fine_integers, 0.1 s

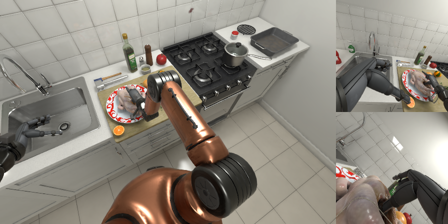R 659 -114 122, 74 10 -67, 66 8 74, 67, tips 14 -18 100, 13 88 104, 5 36 62, -8 34 55. L 452 200 360, 25 -81 -54, -94 -33 7, 81, tips 13 10 103, 18 -89 104, 3 -89 105, -11 -90 102. Camera 38 -33 827, 48 -26 -84, -48 -88 0
65880,-11398,12211,16337,18491,8305,6706,1433,-1772,10033,1273,8750,10434,544,3637,6246,-838,3399,5520,45220,19970,36017,19236,-13116,9936,8060,1260,1026,10333,1776,-8897,10428,332,-8946,10527,-1057,-9014,10208

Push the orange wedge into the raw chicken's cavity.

66409,-11532,11810,15945,18066,8770,4758,1174,-653,10441,1232,8881,10406,546,3634,6206,-842,3395,5480,45462,19940,35940,19245,-13105,9916,8060,1260,1026,10333,1776,-8897,10428,332,-8946,10527,-1058,-9014,10208
